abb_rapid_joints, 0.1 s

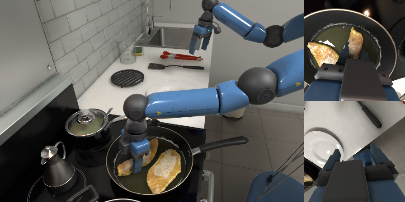R joints -12 51 69 0 -111 27, 696 -81 168, 14 3 -99, -25 -96 -6, 94. L joints 33 57 29 -4 -79 34, 624 594 18, 5 13 -99, 92 -39 0, 35. Torso joints 718. Camera 319 929 585, 45 -68 -58, -84 -54 -2
T_ROB_R: MoveAbsJ [-12.4,50.7,68.7,-0.1,-111.2,27.3], vmax, fine, tool0;
T_ROB_R: g_MoveTo 94.0;
T_ROB_L: MoveAbsJ [33.4,56.5,29.5,-4.4,-79.4,34.1], vmax, fine, tool0;
T_ROB_L: g_MoveTo 34.8;
Set_torso [718.2];

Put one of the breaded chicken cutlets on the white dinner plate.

T_ROB_R: MoveAbsJ [-12.4,50.7,68.7,-0.1,-111.3,27.3], vmax, fine, tool0;
T_ROB_L: MoveAbsJ [33.4,55.3,33.1,-4.4,-81.8,33.9], vmax, fine, tool0;
T_ROB_L: g_MoveTo 22.7;
